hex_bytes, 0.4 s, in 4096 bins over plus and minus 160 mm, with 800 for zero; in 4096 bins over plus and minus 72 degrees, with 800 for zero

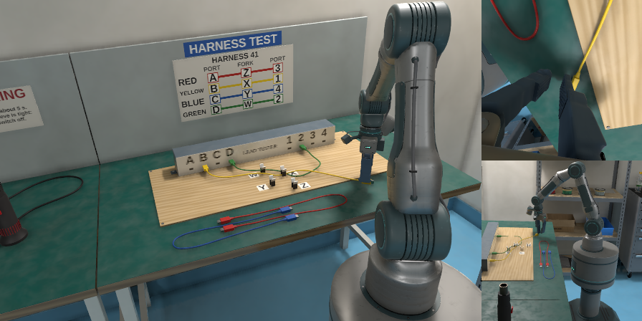R 363 640 1035, -3 99 -10, 35 10 93, 20. Base. Camera 679, -3 47 88, 100 7 0

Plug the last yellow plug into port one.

7FA8258708218087FBC88800800800
